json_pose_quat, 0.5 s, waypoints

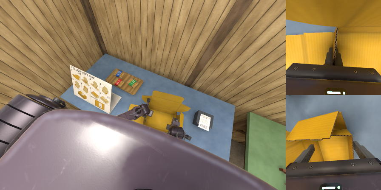R 340 -111 98, 38 -1 -93, -93 1 -38, 110. L 397 106 17, 25 -1 -97, -1 -100 1, 3. Base. Camera 111 24 878, 45 18 -88, 38 -93 0
{"right": {"position": [0.340, -0.111, 0.098], "rotation": [0.133, -0.691, 0.697, -0.138], "gripper": 0.110}, "left": {"position": [0.397, 0.106, 0.017], "rotation": [0.004, 0.992, -0.005, 0.129], "gripper": 0.003}, "base": [0.000, 0.000, 0.000]}

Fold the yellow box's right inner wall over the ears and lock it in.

{"right": {"position": [0.332, -0.131, 0.112], "rotation": [0.186, -0.575, 0.758, -0.246]}, "left": {"position": [0.395, 0.107, 0.010], "rotation": [0.002, 0.992, -0.011, 0.127], "gripper": 0.000}}
